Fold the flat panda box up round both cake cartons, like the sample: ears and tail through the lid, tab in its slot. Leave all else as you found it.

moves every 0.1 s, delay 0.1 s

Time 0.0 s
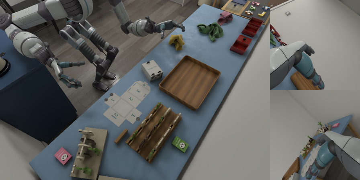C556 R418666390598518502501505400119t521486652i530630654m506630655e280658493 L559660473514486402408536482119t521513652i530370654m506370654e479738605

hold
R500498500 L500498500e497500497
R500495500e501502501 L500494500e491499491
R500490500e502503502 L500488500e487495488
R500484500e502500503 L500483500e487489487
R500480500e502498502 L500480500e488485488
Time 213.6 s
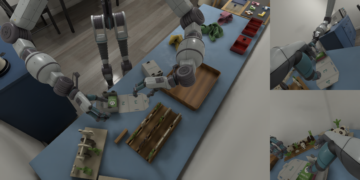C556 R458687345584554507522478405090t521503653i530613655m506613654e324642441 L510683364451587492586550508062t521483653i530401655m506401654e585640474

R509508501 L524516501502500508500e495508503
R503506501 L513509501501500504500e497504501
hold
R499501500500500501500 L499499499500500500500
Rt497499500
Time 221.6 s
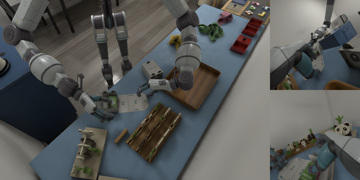C556 R461688345584554508522480404090t521502653i530613655m506613654e326643440 L509695373443582493582557510045t521475653i530409654m506409655e583647482

L498495499
Rt490499499 L499490499
L498485499t500499500
L497483499t500498500e506493499
Rt490500499 L495483499e506493498
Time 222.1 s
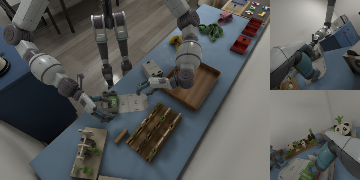C556 R461688345584554507521480404090t521502653i530613655m506613654e326643440 L508688373443582493581557510046t521476653i530409654m506409655e585645482

Rt490500500 L494481499e505494498
L493480499e504495498
L491479498e503495497
Rt491500499 L488480498e502496496
L487480498e502496496
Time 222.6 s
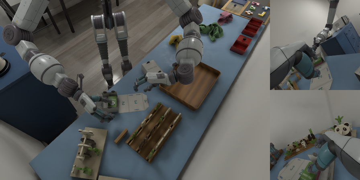C556 R461688345584554507522480404089t521503654i530613655m506613654e326643440 L502677373443582493581557510045t521475653i530409654m506409655e587642481

L485480498e501496495
L483480498e500496494
Rt491499499 L481481498
L480482497
L478483496
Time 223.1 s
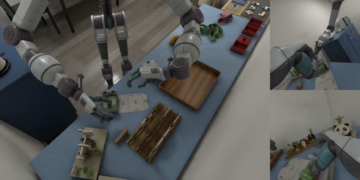C556 R461688345584554507522480404089t521503653i530613655m506613654e326643440 L494667372443582493581557510045t521475653i530409654m506409655e587640477

L476483497
Rt492499499 L474484497
L471485496e494498487
L470487496e493498486
L469489497e491501486
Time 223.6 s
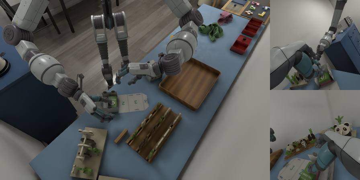C556 R461688345584554507522480404090t522503653i530613655m506613654e326642440 L477657371443582493581557510045t521475653i530409654m506409655e583639471

Rt492498499 L469491497e489502486
L469494496e488502485
R501503501 L470496496500500501500e487503486
L475504495500501503500e485509491
L482510494499501506500
